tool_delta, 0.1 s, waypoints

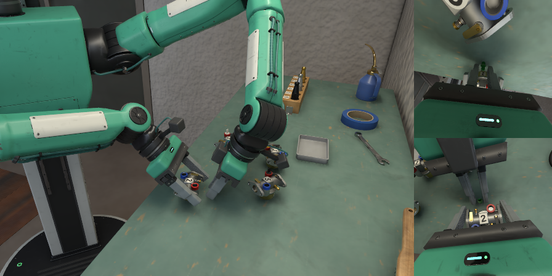R -14 463 584, 70 70 -14, -20 0 -98, 78. L 19 469 584, -45 89 9, -20 -1 -98, 20. Camera 495, 1 50 87, 100 -1 0

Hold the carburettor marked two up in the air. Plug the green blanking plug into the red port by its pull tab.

R499501500499500501500 L500500499502500501500
